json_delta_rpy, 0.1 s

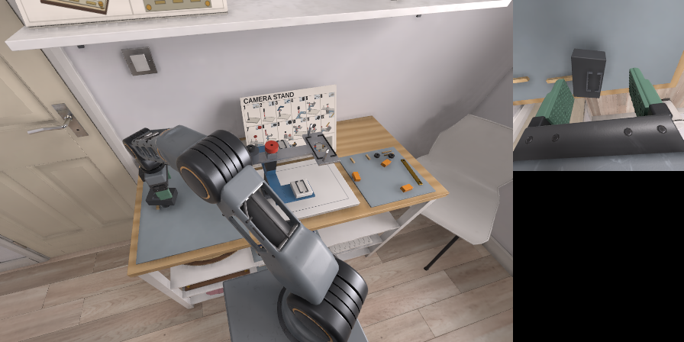R 516 334 141, -2 -1 -100, -100 -3 2, 74. Base. Head -15 50. Camera 15 147 737, 62 -17 -77, -26 -97 0

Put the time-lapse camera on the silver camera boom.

{"arm": {"position": {"x": 6.3, "y": 9.5, "z": -5.0}, "rotation": {"roll": -0.2, "pitch": 0.0, "yaw": -4.5}}}
